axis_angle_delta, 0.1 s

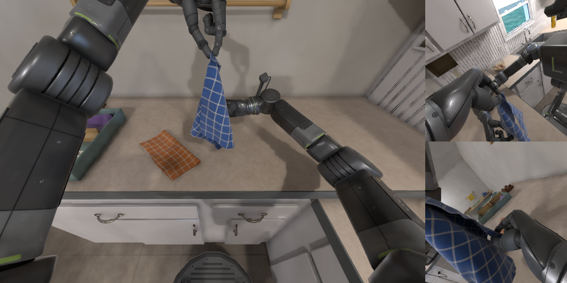R 493 3 153, -73 65 -21, 66 75 0, 0, tips 15 41 123, 17 54 124, 7 45 63, -10 43 56, -22 42 51. L 446 1 365, -33 -20 -92, 32 89 -31, 0, tips 15 -40 123, 16 -55 124, 7 -45 63, -10 -43 56, -22 -42 51. Base. Head 0 42. Camera 93 -1 435, 72 0 -69, 0 -100 0

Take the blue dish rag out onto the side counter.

right position: 0.1 -0.5 0.2; rotation: -0.58 -0.57 -0.59 2.5; thumb: 0.1 1.3 -0.5; index: 0.2 -1.4 -0.6; middle: 0.0 -0.1 0.0; ring: 0.0 0.0 0.0; little: 0.0 0.0 0.0
left position: 0.2 0.6 0.0; rotation: 0.34 0.04 0.94 1.6; thumb: 0.2 -1.2 -0.5; index: 0.2 1.1 -0.4; middle: 0.0 0.0 0.0; ring: 0.0 0.0 0.0; little: 0.1 0.1 0.1
base: 0.0 0.0 0.0
